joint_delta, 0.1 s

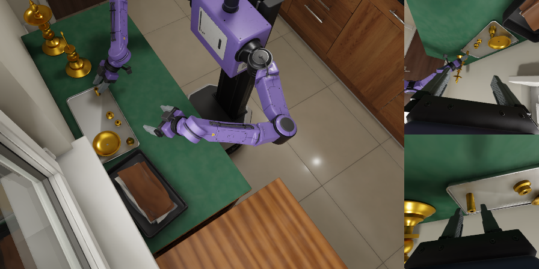R joints 108 35 54 100 39 61 -108, 630 -160 64, 64 -5 -77, 8 100 0, 41. L joints 78 73 115 105 -35 -72 -23, 534 215 259, 29 -76 -58, 93 36 0, 93. Torso joints 695. Base. Camera 752 721 1335, -28 -30 -91, -83 56 7

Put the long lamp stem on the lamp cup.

R470485496466486476513500 L500500500500501500499500 B500500500
